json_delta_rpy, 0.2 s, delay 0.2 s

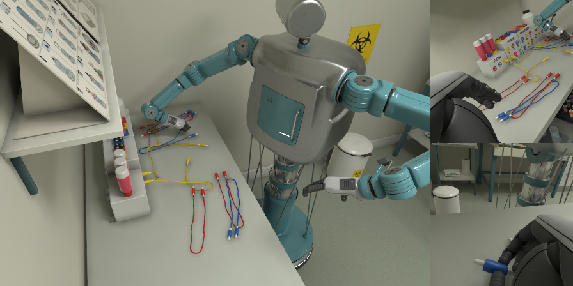R 244 -487 21, -47 -24 -85, -45 90 -1, 2, tips 18 33 106, 18 57 108, 6 43 72. L 292 327 250, -18 -34 -92, -64 75 -15, 96, tips 15 12 123, 21 -106 124, 4 -106 125. Base. Camera 960 574 978, -51 -58 -64, -75 66 0

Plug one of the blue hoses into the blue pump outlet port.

{"right": {"grip": 0.00, "middle": {"middle_x": 0.0, "middle_y": 0.1, "middle_z": -2.5}}}
